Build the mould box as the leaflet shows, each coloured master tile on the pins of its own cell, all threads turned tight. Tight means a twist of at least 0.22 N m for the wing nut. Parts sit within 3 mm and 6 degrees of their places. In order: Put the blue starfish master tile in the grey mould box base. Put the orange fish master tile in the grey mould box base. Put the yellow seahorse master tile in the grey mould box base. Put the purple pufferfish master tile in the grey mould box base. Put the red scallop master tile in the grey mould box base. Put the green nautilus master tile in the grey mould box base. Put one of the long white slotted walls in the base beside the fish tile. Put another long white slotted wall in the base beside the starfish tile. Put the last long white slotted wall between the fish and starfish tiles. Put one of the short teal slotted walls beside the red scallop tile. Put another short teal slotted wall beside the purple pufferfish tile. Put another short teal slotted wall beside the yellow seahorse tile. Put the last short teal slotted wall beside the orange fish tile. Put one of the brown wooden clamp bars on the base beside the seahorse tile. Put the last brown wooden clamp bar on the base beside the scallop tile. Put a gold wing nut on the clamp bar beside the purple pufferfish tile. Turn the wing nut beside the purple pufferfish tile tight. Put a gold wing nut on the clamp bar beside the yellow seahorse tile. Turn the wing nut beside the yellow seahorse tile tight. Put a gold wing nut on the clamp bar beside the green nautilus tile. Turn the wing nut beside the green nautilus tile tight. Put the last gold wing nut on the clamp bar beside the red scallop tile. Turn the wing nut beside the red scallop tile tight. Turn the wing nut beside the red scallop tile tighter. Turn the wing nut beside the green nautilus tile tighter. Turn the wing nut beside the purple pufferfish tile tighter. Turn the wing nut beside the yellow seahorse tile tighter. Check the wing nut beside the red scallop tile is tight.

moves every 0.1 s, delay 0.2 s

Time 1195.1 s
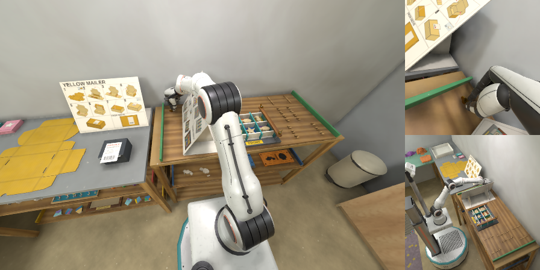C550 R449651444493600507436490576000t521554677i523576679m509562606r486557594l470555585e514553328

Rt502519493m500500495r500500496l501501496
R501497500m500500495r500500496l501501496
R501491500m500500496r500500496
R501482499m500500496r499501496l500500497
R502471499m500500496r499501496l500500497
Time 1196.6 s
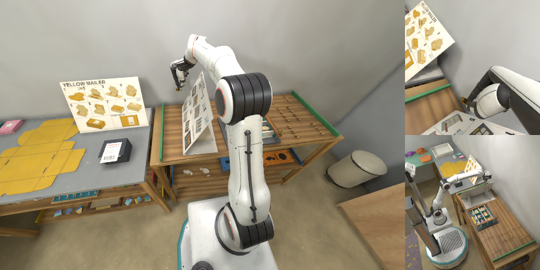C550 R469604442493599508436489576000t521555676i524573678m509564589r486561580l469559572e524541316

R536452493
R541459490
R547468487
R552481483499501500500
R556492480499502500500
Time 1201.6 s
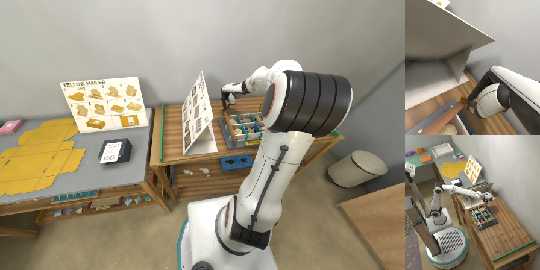C550 R538630422493599508442489581000t522555676i524573678m509564589r486561579l469559572e544532300

Rt499500500i500499500
Rt500499500i500501500
Rt500498500i499501500
Ri500502499
Rt500498499i500502499
Rt500492500i499512499m500499506r500497504l501498504
Rt500486500i498518499r500496505l500498504
Ri498516500m500498510r500497509l501497505
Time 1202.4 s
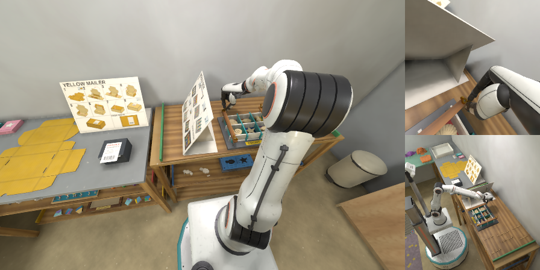C550 R538630422493599508442489581000t522552676i523576678m509564589r486561579l469559572e544532300

Ri499508501m500500506r500499507l501499507
Rt500499501m500502505r500500506l501499505
Ri500499500m500500503r500500503l500500505
Rm499500503r500500503
Rm499500503
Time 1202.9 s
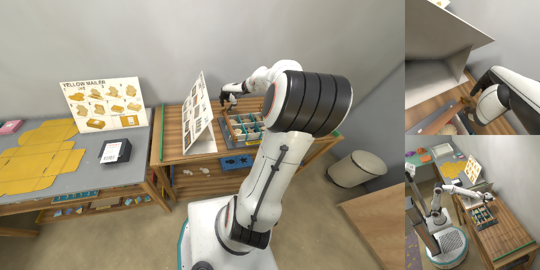C550 R538630422493599508442489581019t522538676i522595678m509563600r486557590l470556582e544532300

Rm500500503l501500501
Rr500500501
hold
R495498497499500500500m500500501
R485498493498500499500
R479498494498500498500
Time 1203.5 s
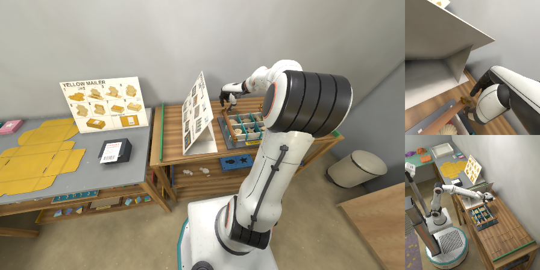C550 R538630422493599508442490581018t522539677i522594678m509562605r486557594l470555585e544532300

R478499500497500497500
R482500507497500497500
R486500514497500498500t500500499
R492500518497500499500t501503499
R501500519498500498500t500506498
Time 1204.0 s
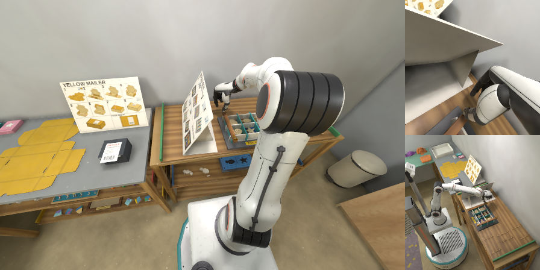C550 R528630423498600503442497581022t521535678i522594678m509562605r486557594l470555585e541532300

R509500516499500499500t498507499
R517499512t495506499
R520499503t494504499
R521499494
R517499487t496498500
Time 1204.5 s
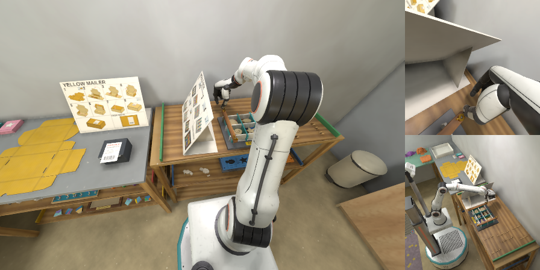C550 R531630430499600498442501581014t524542676i522594678m509562605r486557594l470555585e542536309

R509500482t497495501
R500500480t499494501
R492500482t500493502
R486500488t502494502
R481499494t503495501
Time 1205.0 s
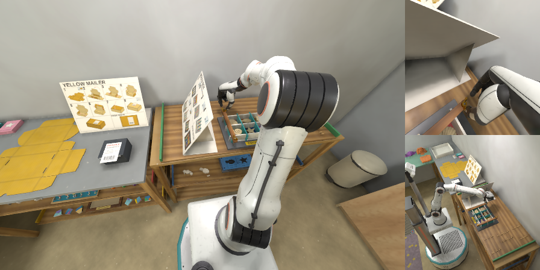C550 R536630424499600500442500581014t518543675i522594678m509562605r486557594l470555585e543534304

R481499502t505497501
R484499510t506500500
R490499516t506503500
R498499519500500500500t504507499
R507499518t501509499
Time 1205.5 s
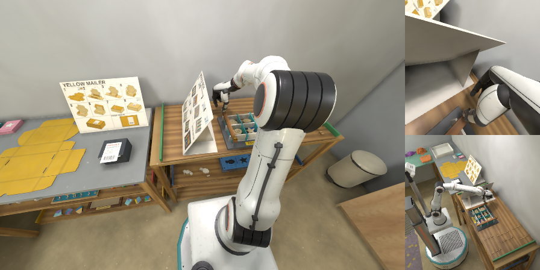C550 R528631424500600499442501581026t521531678i522594678m509562605r486557594l470555585e541533302

R515499514t497510498
R520499507t494508498
R521499498t492504499
R517500489t493499500
R511499483t494496501
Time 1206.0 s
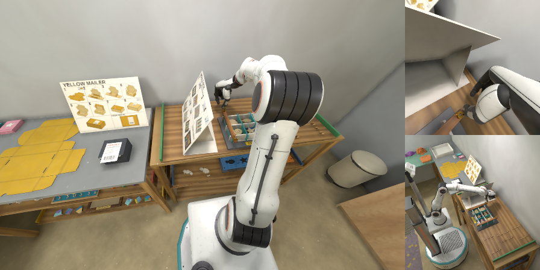C550 R532630430500600498442501581013t527543676i522594678m509562605r486557594l470555585e542536309

R504499481t496494501
R495500481t499492502
R487500486t501492502
R481499493t503493501
R481499501t504496501
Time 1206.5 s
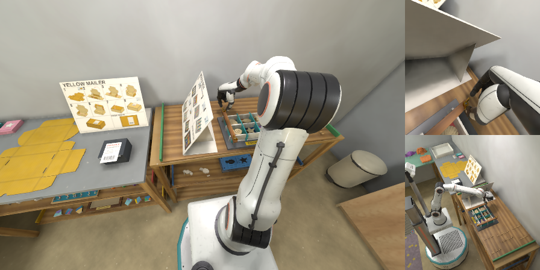C550 R536631423500600500442500581014t517543676i522594678m509562605r486557594l470555585e543533302

R483499508t506499500
R489499514t506503500
R496500518t505506499
R504499519t503509499
R513499516t499510499
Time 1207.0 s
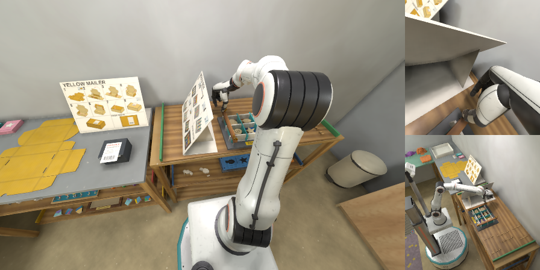C550 R527631425500600499442501581026t523530678i522594678m509562605r486557594l470555585e541533304

R520499509t494509498
R521499500t493506499
R519499492t493501499
R514499485t494497500
R506500481t495494501
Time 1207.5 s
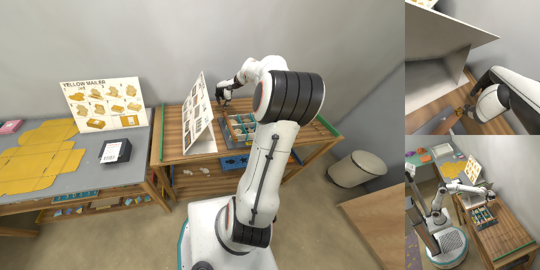C550 R534631429500600499442501581011t524546675i522594678m509562605r486557594l470555585e543536309

R497500480t497492502
R489499485t500492502
R483499490t502493502
R481499498t504495501
R482500506t506498501
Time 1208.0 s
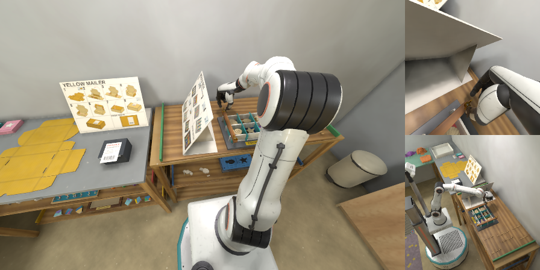C550 R533631421500600500442500581018t516539676i522594678m509562605r486557594l470555585e542533302

R487499513t506501500
R494499518t506505499
R502499519t503508499
R511499517t500510498
R518499511t495510498
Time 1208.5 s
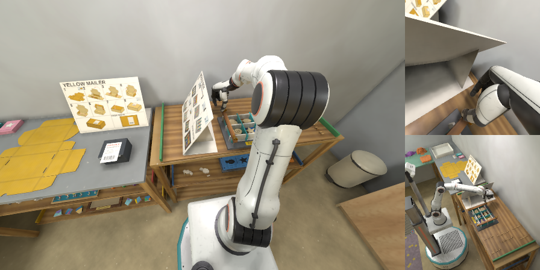C550 R527631427500600498442501581025t525531678i522594678m509562605r486557594l470555585e541534305

R521499503t493507499
R520499494t492502500
R516499486t493498500
R508499482t495495501
R500499481t498493501
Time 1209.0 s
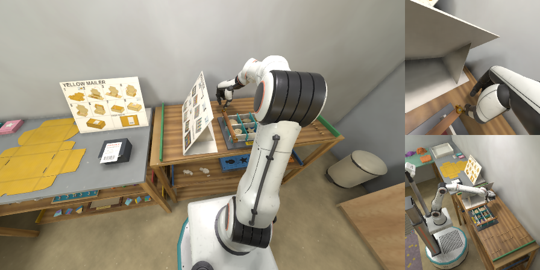C550 R535631428500600499442501581010t522546675i522594678m509562605r486557594l470555585e543536308

R491500484t500492502
R484500488t502492502
R485500493t504493501
R491499496
Rt507500500
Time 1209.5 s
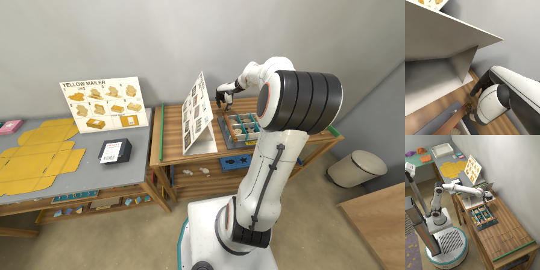C550 R532631421500600499442500581020t516537677i522594678m509562605r486557594l470555585e542532301

Rt507503500
R499499500t506505500
Rt505506500
R499494500t504508499
R499487500t504508499
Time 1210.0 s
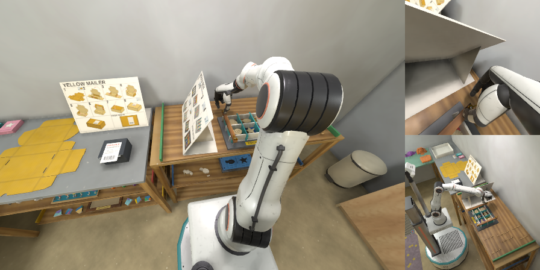C550 R531631420500600499442501581024t521533677i522594678m509562605r486557594l470555585e541532301

R499482501t502508499
R500481501t500507499
R500486500t497501500
Rt497498500
R500498499t497497500
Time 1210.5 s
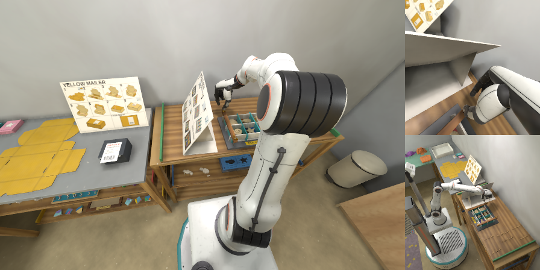C550 R531624420500600499442501581015t525542676i522594678m509562605r486557594l470555585e541532299

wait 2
Rt500498500i500502501m500500501
Rt500487502i500516503m499501516
Rt500469503i503533503m497514544
Rt500457500i508541499m497553564
Rt501466498i510533496m497573549
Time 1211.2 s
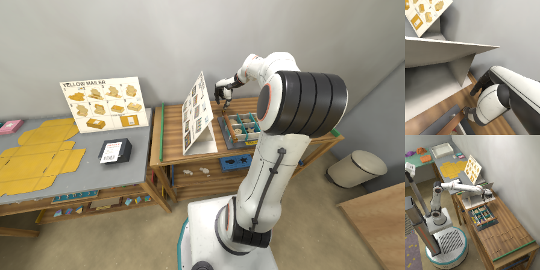C550 R531624420500600499442501581025t521535677i522601680m509561611r486557594l470555585e541531299

Rt500477496i508519496m503560521
Rm504536503
Rm503516500
hold
hold
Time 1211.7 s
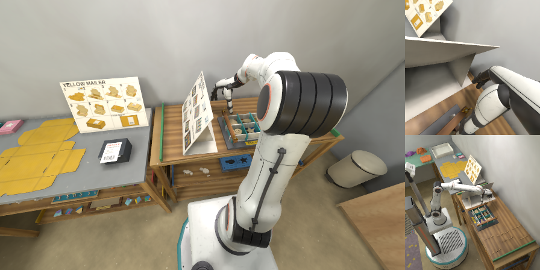C550 R531624420500600499442501581136t521486676i533648677m508642678r486557594l470555585e541531299

Rt500507501i500494501m500496500
R501499499t500513501i500488501m500490500
Rt500515501i500486500m500487500
R501499499t500513500i500489500m500487500
Rt500513500i500488500m500488500
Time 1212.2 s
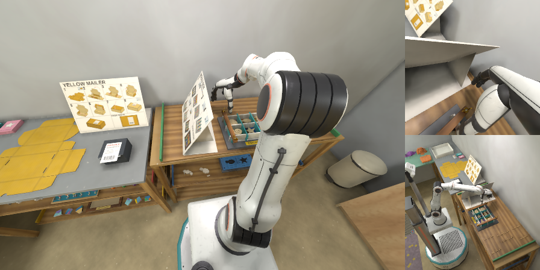C550 R531624420500600499442501581123t521495677i533638678m509641678r486557594l470555585e541531299

R501499498501499501500t500513500i500487500m500488500
Rt500513500i500488500m500488500
R501499499t500511500i500488500m500488500
R501499499t500510500i500488500m500488500
Rt500509500i500488500m500488500
